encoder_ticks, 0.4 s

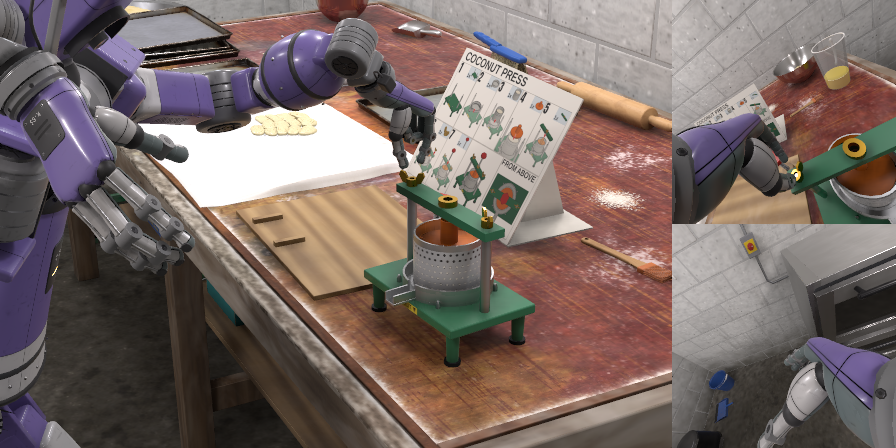R joints 90 131 -28 122 105 -76 114, 302 -458 1324, 72 32 -61, 12 -93 -34, 96, tips 15 -12 123, 21 106 124, 4 106 125, -13 107 122. L joints 73 56 -34 108 38 -103 63, 533 355 1056, 1 0 -100, -79 -61 0, 9, tips 15 -30 124, 15 -64 125, 6 -44 74, -10 -40 66. Torso joints 462. Base. Camera 470 -1335 1678, -3 92 -40, 100 3 -3
3068,3535,1726,3440,3238,1179,3342,96,15,-12,123,21,106,124,4,106,125,-13,107,122,2883,2684,1661,3275,2486,881,2764,9,15,-30,124,15,-64,125,6,-44,74,-10,-40,66,462,0,0,2048

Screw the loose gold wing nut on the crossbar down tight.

3068,3535,1725,3440,3238,1178,3342,96,15,-12,123,21,106,124,4,106,125,-13,107,122,2848,2688,1657,3278,2475,916,2769,9,15,-30,124,15,-64,125,6,-44,75,-10,-40,66,462,0,0,2048
